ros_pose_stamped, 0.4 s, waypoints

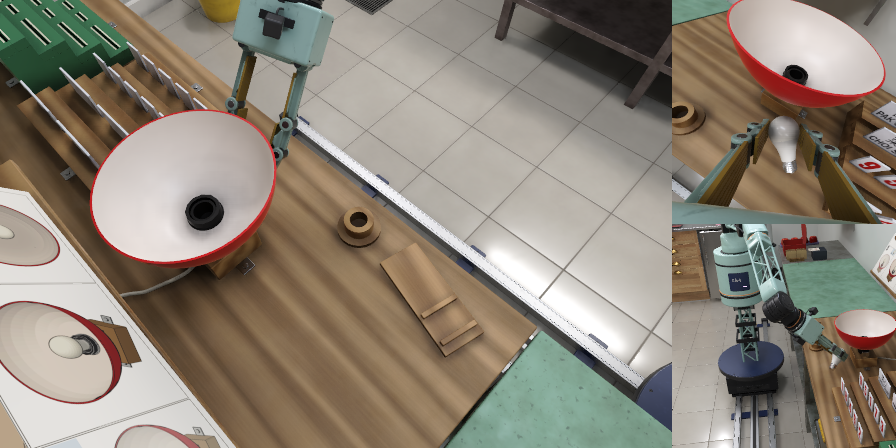R 1019 420 82, -16 66 -73, 91 39 16, 54. Camera 558 629 670, 39 -31 -86, -70 -71 -7
pose: {position: {x: 1.0186, y: 0.4200, z: 0.0821}, orientation: {x: -0.489, y: -0.792, z: -0.258, w: 0.258}}
gripper: {position: 0.0536}

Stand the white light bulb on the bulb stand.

pose: {position: {x: 0.9471, y: 0.3888, z: 0.1098}, orientation: {x: -0.524, y: -0.645, z: -0.343, w: 0.438}}
gripper: {position: 0.0494}
